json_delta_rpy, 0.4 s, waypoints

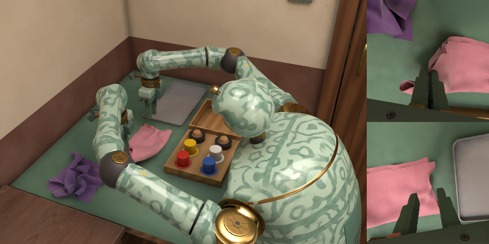R 670 -229 73, 0 10 -100, 12 -99 -10, 28. L 641 -16 87, 0 -14 -99, 11 -98 14, 3. Base. Camera -40 808 955, 39 -70 -59, -88 -47 -3

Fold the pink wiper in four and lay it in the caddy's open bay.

{"right": {"position": {"x": -1.1, "y": 2.6, "z": -6.9}, "rotation": {"roll": 0.0, "pitch": 0.1, "yaw": 0.0}, "grip": 0.29}, "left": {"position": {"x": 0.2, "y": -0.2, "z": -0.1}, "grip": 0.06}, "base": {"forward": -0.1, "left": 0.0, "turn_left": 0.0}}
